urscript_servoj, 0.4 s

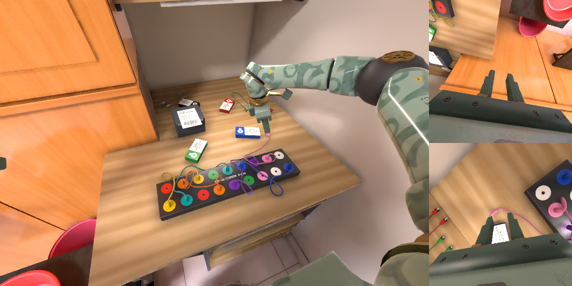R joints 108 42 -114 76 -129 111 114, 560 -382 66, -15 -35 -93, -90 44 -2, 31. L joints 109 68 -70 135 123 -117 104, 452 274 266, 50 0 -87, 0 100 0, 26. Torso joints 249. Base. Head -20 47. Camera 180 -27 483, 64 -24 -73, -34 -94 0
servoj([1.8861, 0.7350, -1.9887, 1.3350, -2.2464, 1.9295, 1.9908]) # right
rq_move(184) # right
servoj([1.9074, 1.1916, -1.2255, 2.3572, 2.1414, -2.0399, 1.8145]) # left
rq_move(195) # left
set_torso([0.249])
set_base([0.000, 0.000, 0.0000])
set_head([-0.3509, 0.8161])

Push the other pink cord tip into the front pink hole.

servoj([1.9031, 0.7840, -2.0117, 1.4207, -2.2859, 1.8204, 1.8084]) # right
rq_move(178) # right
